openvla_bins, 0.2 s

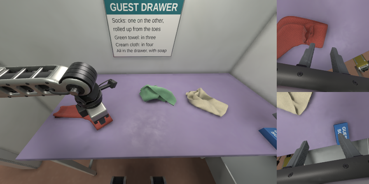R 513 79 312, 0 58 82, 100 0 0, 70. L -156 101 378, -10 63 77, 61 65 -45, 38. Base. Head 0 43. Camera 1247, 0 -73 -68

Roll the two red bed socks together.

128 128 128 128 128 128 163 128 129 130 128 128 128 88 128 128 128 128 128
